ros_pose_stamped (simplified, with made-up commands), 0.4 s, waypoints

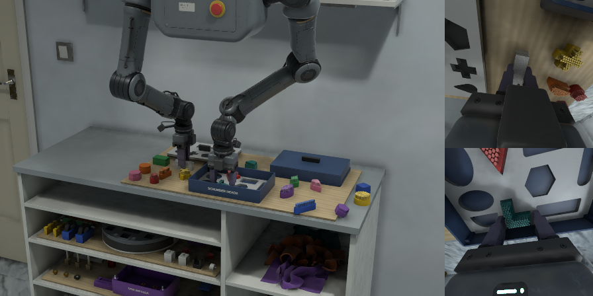R 125 10 38, 0 0 -100, 0 -100 0, 59. L 285 239 38, 0 0 -100, -100 0 0, 25. Base. Camera -1766 -760 928, 87 36 -34, 38 -92 1
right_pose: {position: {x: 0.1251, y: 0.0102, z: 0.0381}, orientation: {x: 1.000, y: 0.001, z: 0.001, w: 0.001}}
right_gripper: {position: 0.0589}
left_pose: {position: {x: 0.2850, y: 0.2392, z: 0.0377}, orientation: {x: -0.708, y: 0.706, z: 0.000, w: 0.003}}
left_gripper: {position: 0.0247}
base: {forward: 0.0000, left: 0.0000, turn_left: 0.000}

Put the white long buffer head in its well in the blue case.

right_pose: {position: {x: 0.1245, y: 0.0111, z: 0.0440}, orientation: {x: 1.000, y: 0.001, z: 0.000, w: 0.001}}
right_gripper: {position: 0.0529}
left_pose: {position: {x: 0.2848, y: 0.2385, z: 0.0432}, orientation: {x: -0.708, y: 0.707, z: 0.000, w: 0.003}}
left_gripper: {position: 0.0000}
